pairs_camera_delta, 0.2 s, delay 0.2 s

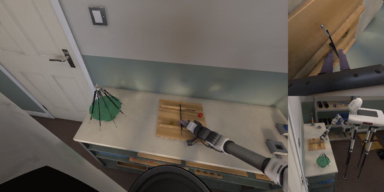R 251 171 765, -38 -16 91, -74 -54 -41, 16. Base. Head 30 47. Camera 710, 0 -68 -73

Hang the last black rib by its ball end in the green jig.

position x=+0 y=+0 z=+0 grip=-16 | base forward=+0 left=+0 turn_left=+0.0
